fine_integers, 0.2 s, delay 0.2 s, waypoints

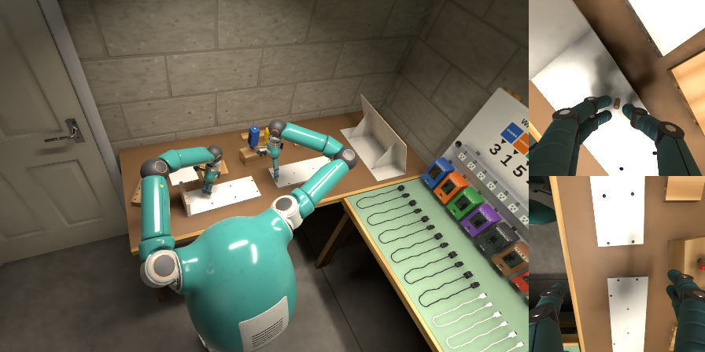R 374 -362 170, 1 -1 -100, 99 -14 1, 126, tips 0 -78 143, 12 77 145, -12 77 145. L 455 -96 42, 0 11 -99, 71 -70 -8, 14, tips 0 16 146, 12 -15 147, -12 -14 146. Base. Camera -363 252 1234, 50 -40 -77, -50 -85 12
37381,-36243,16983,23609,20585,35,12610,0,-7830,14341,1151,7680,14494,-1152,7706,14470,45536,-9623,4177,-28060,-11625,-627,1374,0,1613,14579,1151,-1521,14690,-1151,-1421,14641,0,0,0

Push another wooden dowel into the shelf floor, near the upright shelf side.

37343,-36291,17060,23632,20680,100,12610,0,-7761,14375,1151,7628,14532,-1152,7750,14440,45300,-9087,6195,-28114,-11654,-606,1398,0,1569,14581,1151,-1540,14681,-1151,-1411,14652,51,16,5
